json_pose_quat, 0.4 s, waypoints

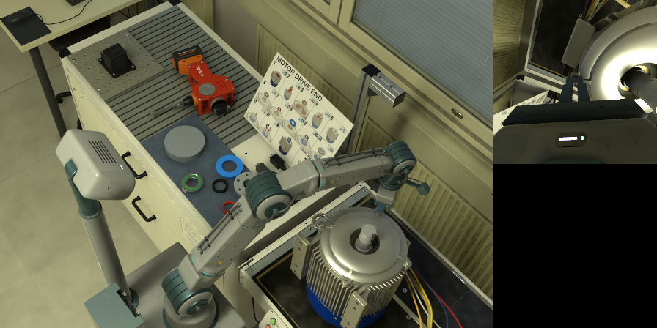R 620 -169 352, 0 0 -100, -87 -49 0, 9. Base. Camera -273 -620 1798, 38 45 -81, 78 -63 2
{"arm": {"position": [0.620, -0.169, 0.352], "rotation": [0.002, 0.863, -0.505, 0.000], "gripper": 0.009}, "base": [0.000, 0.000, 0.000]}

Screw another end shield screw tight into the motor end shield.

{"arm": {"position": [0.620, -0.168, 0.352], "rotation": [0.002, 0.818, -0.576, 0.001], "gripper": 0.000}}
